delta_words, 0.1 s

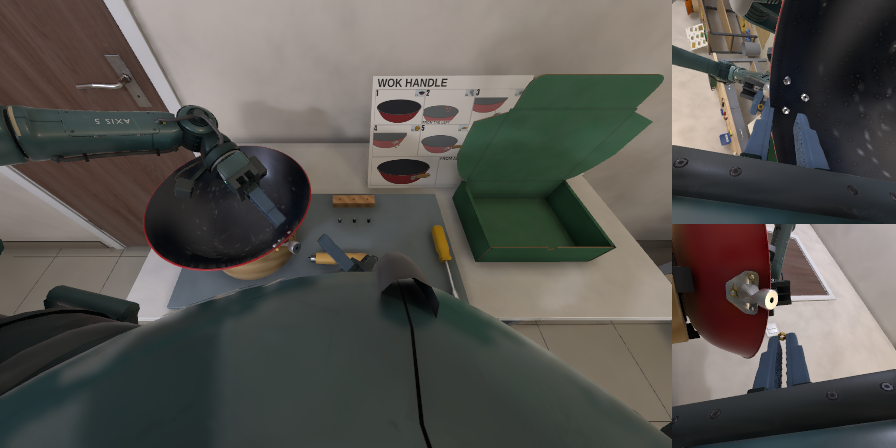R -19 381 226, -67 -55 50, 22 -79 -58, 7. L -110 366 267, 65 53 -55, -29 84 47, 24. Base. Head 12 55. Camera 1363, 0 82 57, 100 0 0

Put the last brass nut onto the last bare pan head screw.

R left 8 down 10 away 2 tipnear 10 cw 3 tipleft 8 close 7 L right 0 B500500500
